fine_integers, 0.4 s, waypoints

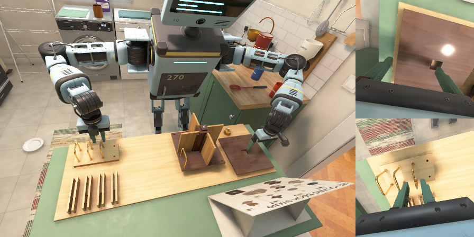R 368 -447 126, 0 0 -100, 0 100 0, 28. L 496 329 72, 0 0 -100, -1 -100 0, 104. Base. Camera 880 -309 749, -66 27 -70, 25 96 13
36751,-44717,12570,-25,31397,-31,2760,49644,32865,7171,31403,-90,11,10388,0,0,0

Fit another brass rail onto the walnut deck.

36804,-44680,9786,-14,31400,-36,1902,49655,32856,7165,31404,-94,10,10388,-3,-2,0
